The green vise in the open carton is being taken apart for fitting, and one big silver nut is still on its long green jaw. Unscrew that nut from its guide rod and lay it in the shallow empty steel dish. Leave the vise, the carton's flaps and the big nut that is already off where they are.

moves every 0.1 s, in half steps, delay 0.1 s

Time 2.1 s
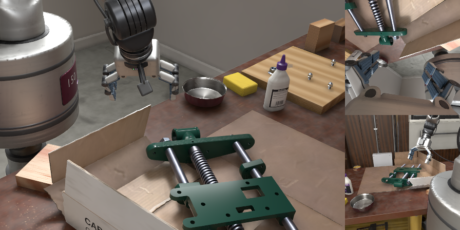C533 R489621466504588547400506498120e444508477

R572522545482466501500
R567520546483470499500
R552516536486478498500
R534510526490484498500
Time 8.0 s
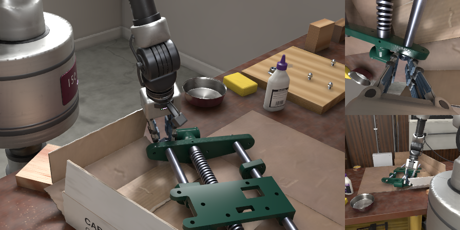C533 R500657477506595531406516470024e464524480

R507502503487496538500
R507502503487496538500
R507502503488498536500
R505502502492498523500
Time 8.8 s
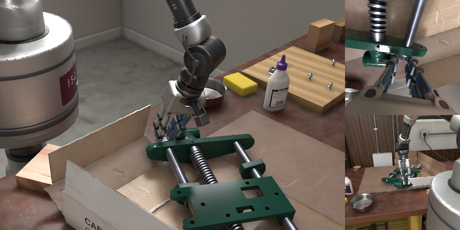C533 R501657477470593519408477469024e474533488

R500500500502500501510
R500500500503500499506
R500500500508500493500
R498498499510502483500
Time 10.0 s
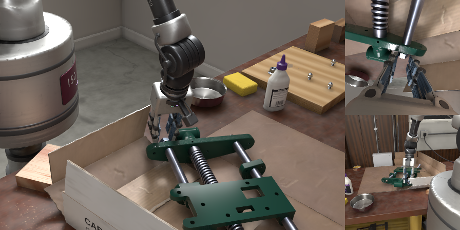C533 R500657477487595530405497469031e468527482

R510474502
R495472498
R484502497
R490532498
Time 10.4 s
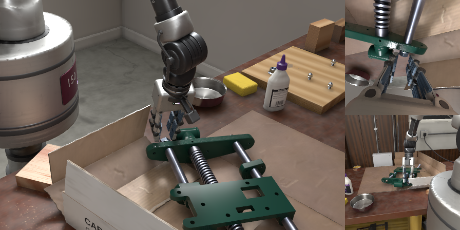C533 R500654477486595530405496469030e468527483

R503530503
R512500503
R511474500
R495474498
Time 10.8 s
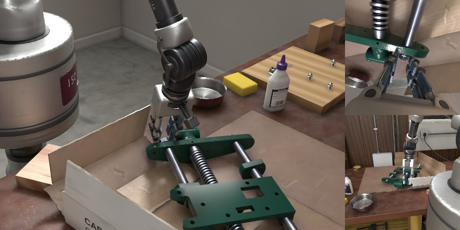C533 R501656477486594530405496469030e469529483

R482502496
R490530498
R504530502
R512502503
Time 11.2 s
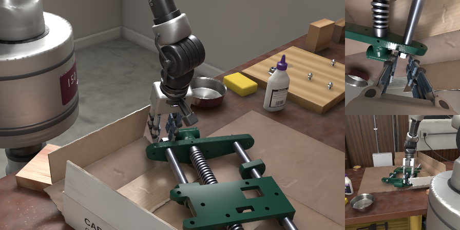C533 R499657477487595530405497469031e468527483

R511474500499500502500
R495472498
R484502497
R490530498
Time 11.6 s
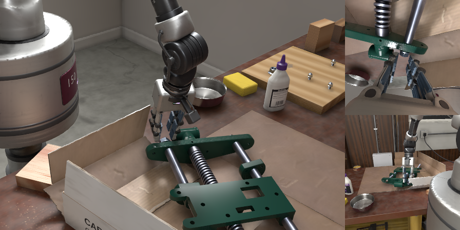C533 R500654477486595529405496468030e468527483

R503530503
R512500503
R513474501
R495474498
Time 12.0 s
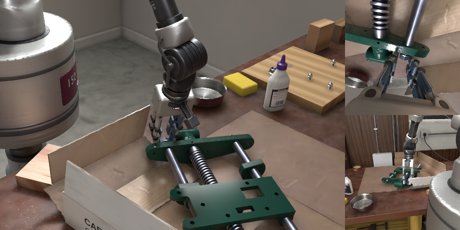C533 R501656477486594530405496469030e469529483

R484500497
R488530497
R504530502
R514502504
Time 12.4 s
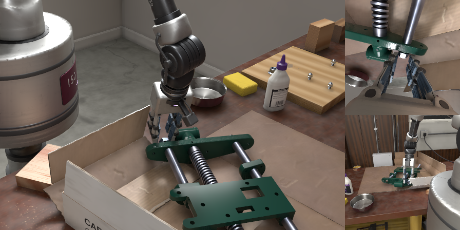C533 R499657477486595530405496468031e468528483

R513474501
R495472498
R482500496
R488530497
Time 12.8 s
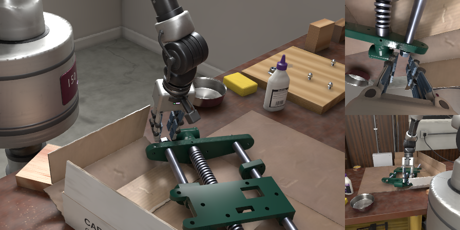C533 R500654477486594529405495469030e468527483

R503530503501500503500
R513500506
R513474501
R496472498
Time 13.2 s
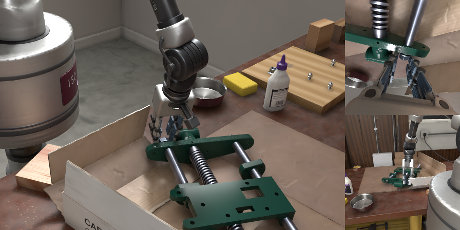C533 R501656478485594530405495468030e469529483

R484502497
R488530497
R498540499
hold
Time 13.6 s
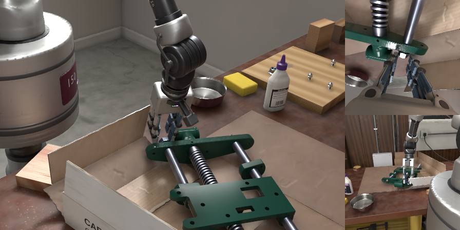C533 R499657478485594530405495468031e468528483

R498510499
hold
R500502500
R502498501
R509482500
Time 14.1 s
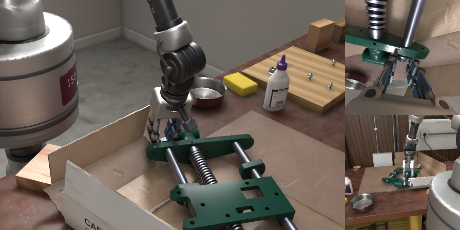C533 R499659477485594530405495468030e470530482

R515466500
R503466497
R486484496
R483516494
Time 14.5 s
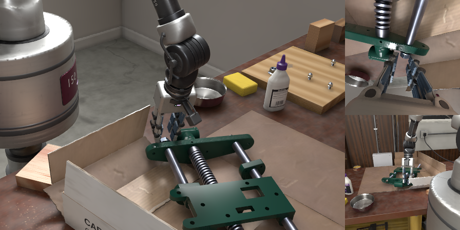C533 R501655477485594530405495469030e468528483

R496536498
R508518501
R514486502
R504470500
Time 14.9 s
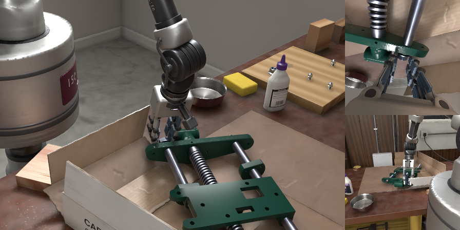C533 R499658477485594530405495468030e469530482

R486484498
R484518497
R496534498
R508518501499500502500
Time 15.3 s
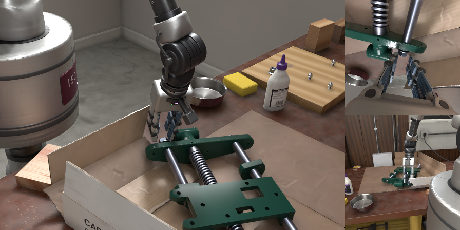C533 R499654477485594530405495468031e468527483

R514484502
R506470501
R486486498
R484518497
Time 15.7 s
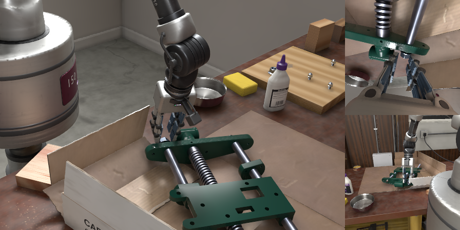C533 R501654477485594529405495468030e468527483

R496534498
R510518502
R516486503
R506470501
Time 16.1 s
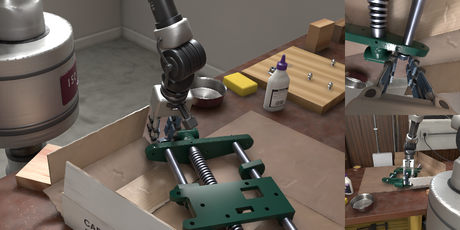C533 R499658477485594530405494468030e469530482

R486482498
R484516497
R496536498
R509518504
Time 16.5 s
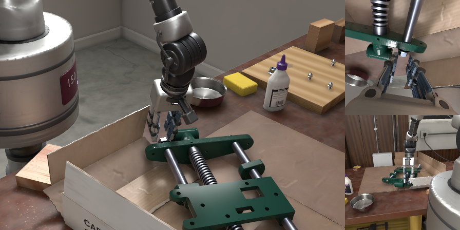C533 R499654477485594529405494468030e468527483

R515484505
R507468499
R486484496
R484516497
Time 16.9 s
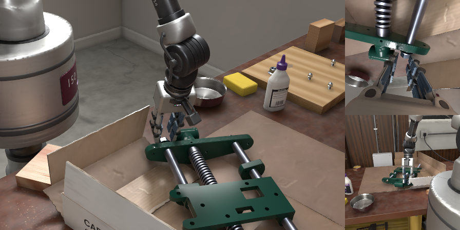C533 R501655478485594530405494468031e469528484

R496534500
R509516504499500502500
R515486505
R507470499
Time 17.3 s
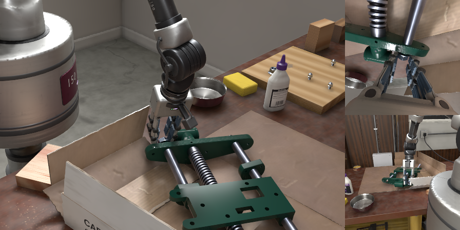C533 R499658478484594530405494468030e469530483

R486484496
R482516496
R496534500
R509516504
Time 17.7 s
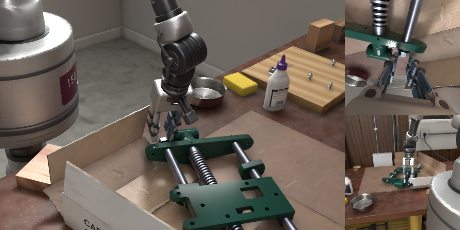C533 R499654477484594529405494469030e468527483

R515486505
R507470499
R486484496
R484516497
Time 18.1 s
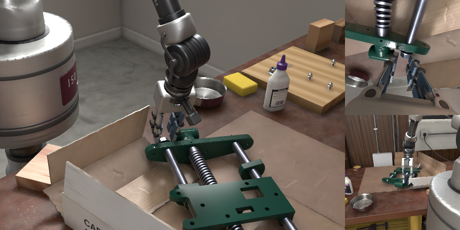C533 R500654478484594529405494468030e469528484

R496534500
R509516504
R516484503
R507470499
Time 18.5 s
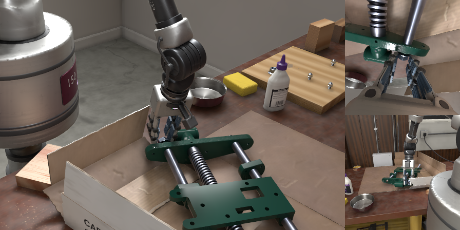C533 R499658478484594529405494468030e469529483

R486484496
R482516496
R494538499
R499536502
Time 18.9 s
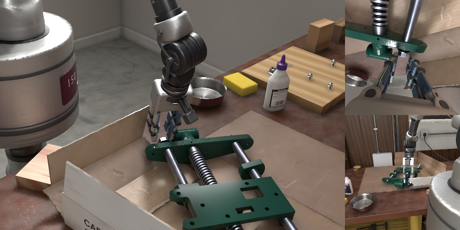C533 R499655477485594529405494469031e468527483

hold
hold
hold
R506482501
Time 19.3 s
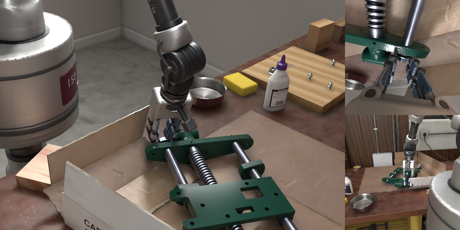C533 R498659478484594529405494468030e470530482

R512464499
R502464496
R485484493
R482518496
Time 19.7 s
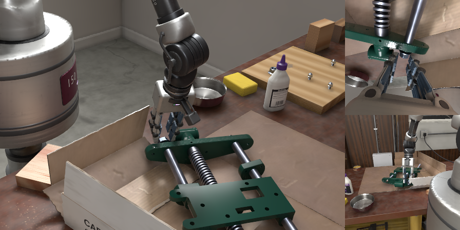C533 R500654477484594529405494469030e468527483

R496536500
R505520502
R514486504
R503472499499500502500
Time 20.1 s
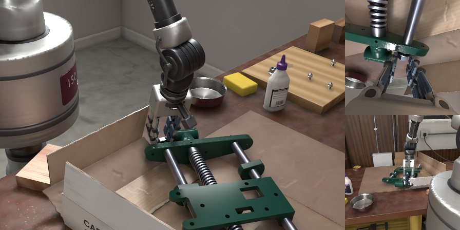C533 R499658477484594529405494468031e469529482

R486484496
R482516496
R496534500
R507518503
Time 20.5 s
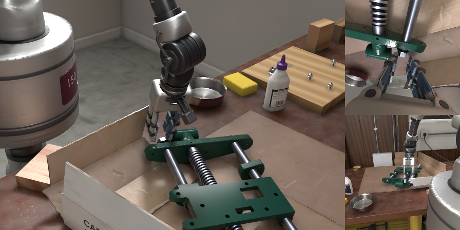C533 R498654477484594529405494468031e468527483

R514488504
R504472500
R488484497
R484518497
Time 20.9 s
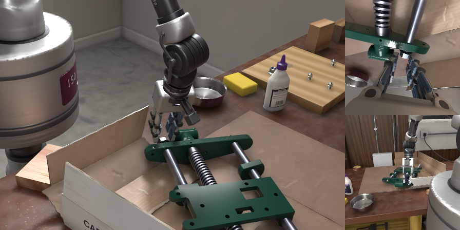C533 R500654478484594529405494468030e468527484

R494536499
R507518503
R514486504
R504472500
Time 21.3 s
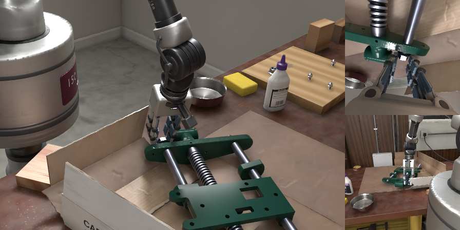C533 R498657477484594529405494468030e469529483

R488484497499500502500
R484516497
R494534499
R507518503
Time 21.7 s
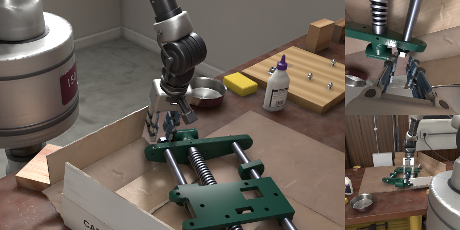C533 R498654477484594529405493468031e468527483

R514486504
R504472500
R486484496
R482516496
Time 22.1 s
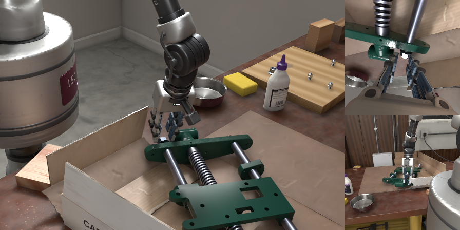C533 R500655478483594529405493468030e469527484

R494534499
R509518504
R514488504
R504472500
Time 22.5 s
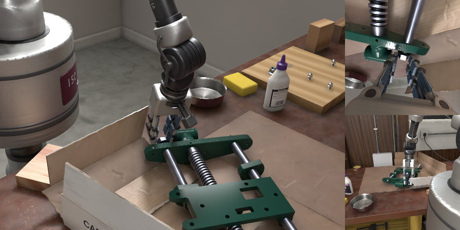C533 R498657478483594529405493468030e469529483

R488484497
R485516495
R496536498
R507518503
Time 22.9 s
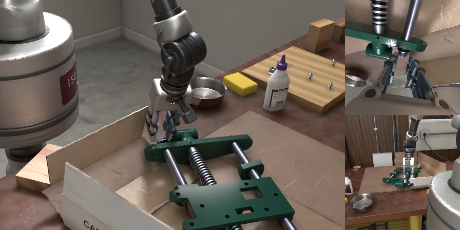C533 R498654477484594529405493468031e468527483

R514486504
R506468501
R488484497
R484516497
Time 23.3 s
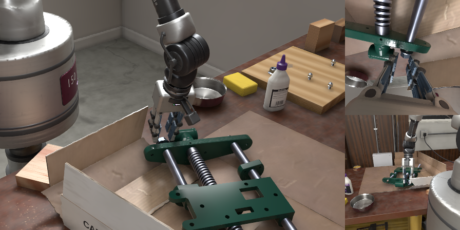C533 R499654478483594529405493468030e469527484

R494536499
R509518504
R515484505
R507468499
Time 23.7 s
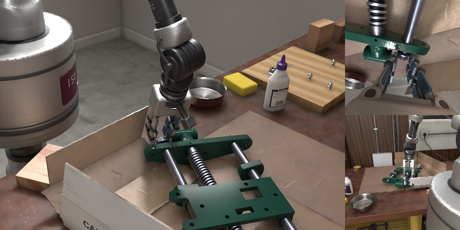C533 R498658478483594529405493468030e469529483

R486484496
R484516497
R492538499
R498536504
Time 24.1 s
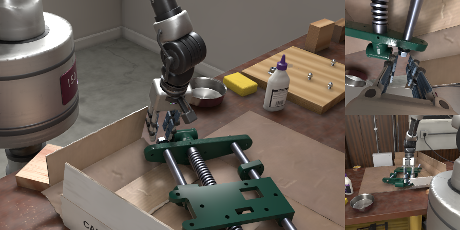C533 R498655477484594529405493468031e468527483

R497520501
R498504499499500502500
hold
hold
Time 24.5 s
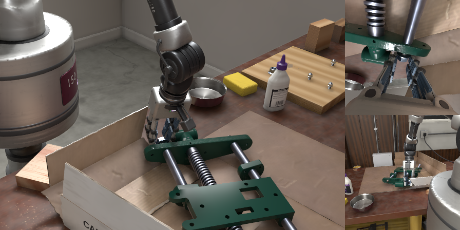C533 R497659478483594529405493468031e470530483

hold
R509480500
R513464499500498500500
R504464495
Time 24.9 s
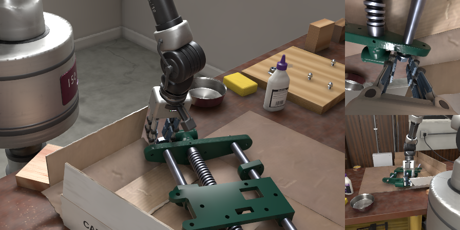C533 R498658478482594529406492468030e470530483

R485486495
R483516494
R494534499
R505520502
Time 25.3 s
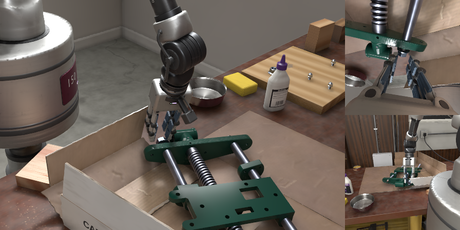C533 R497654477483594528406493467031e468527483

R514488504
R506472501
R488484497
R482516496
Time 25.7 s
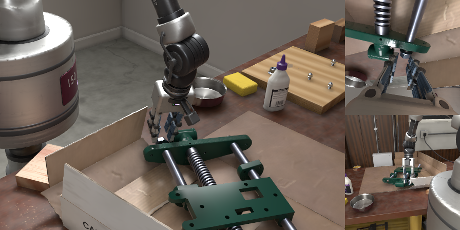C533 R499654477483594528406492467030e468527484

R494534499
R507518503
R515486505
R506470501
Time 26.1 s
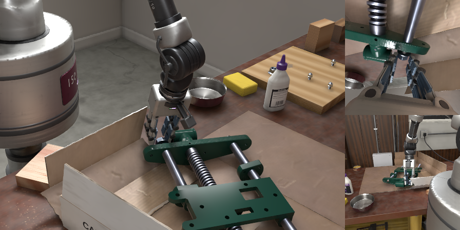C533 R497658477482594529406492467030e469529483

R486484496
R483516494
R494536499
R509518504501500503500
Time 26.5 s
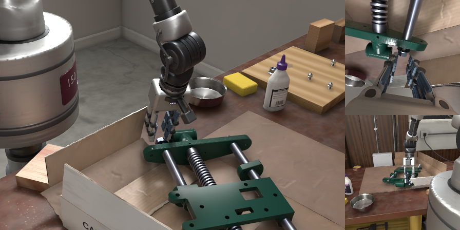C533 R497654477483594528406493467031e468527483

R515486505
R507470499
R486484496
R482516496
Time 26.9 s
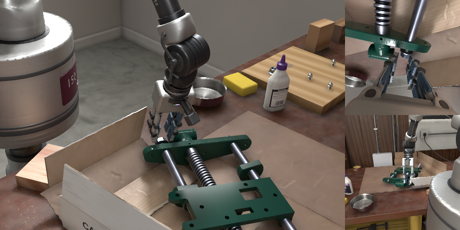C533 R499655477482594529406492467030e469527484

R496534500
R509518504
R515486505499500502500
R506470501
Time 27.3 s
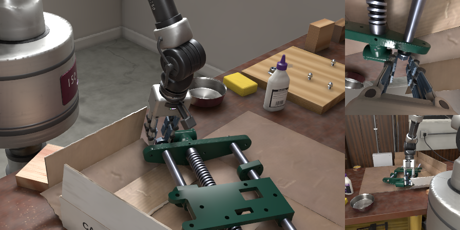C533 R497658478482594529406492467030e469529483

R488484497
R483516494
R495534498
R509518504
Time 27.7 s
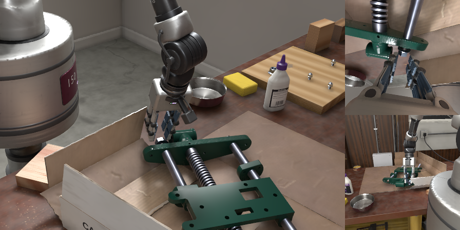C533 R497654477482594529406492467031e468527483

R515486505
R506470501
R488484497
R482514496
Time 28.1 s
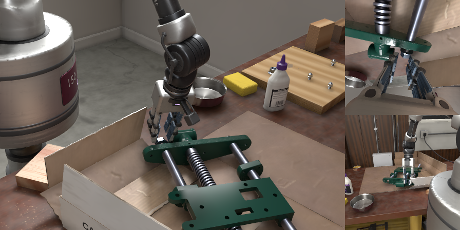C533 R499654478482594528406492467030e469527484

R495534498
R509518504
R517486506
R506468501
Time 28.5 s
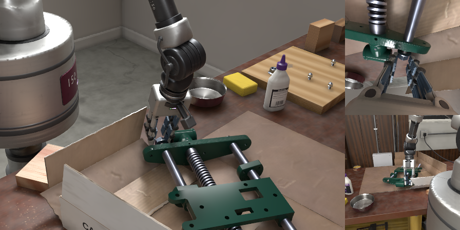C533 R497658478481594529406491467030e469529483

R486484496
R483516494
R495536498
R511516505499500502500
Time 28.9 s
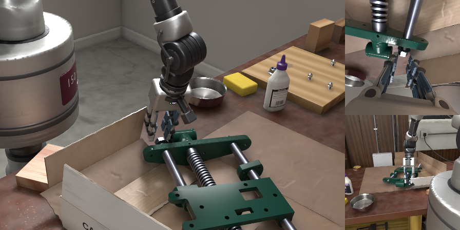C533 R497655477482594529406492467031e468527483

R517484506
R508468501
R486484496
R482516496
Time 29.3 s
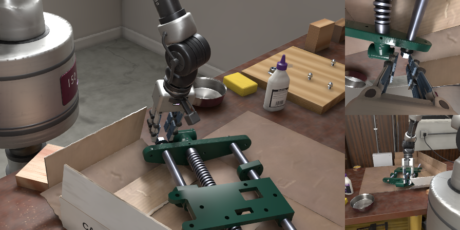C533 R499654478481594528406491468030e469527484

R493538497
R499536502
hold
hold
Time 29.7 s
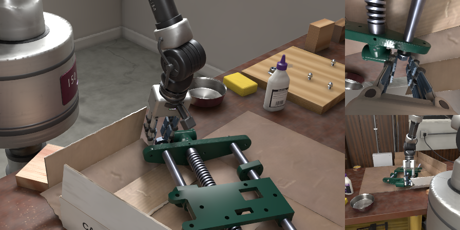C533 R497659478481594529406491467030e470530483

hold
R500500500
R504490500
R512472499
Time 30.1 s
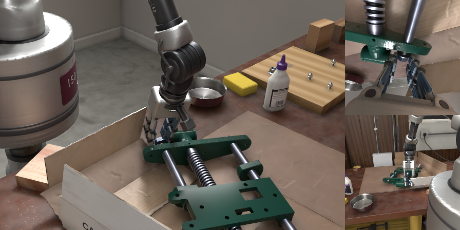C533 R497659478481594528406491467030e470530483

R510464498
R494474493
R481500494
R486530496
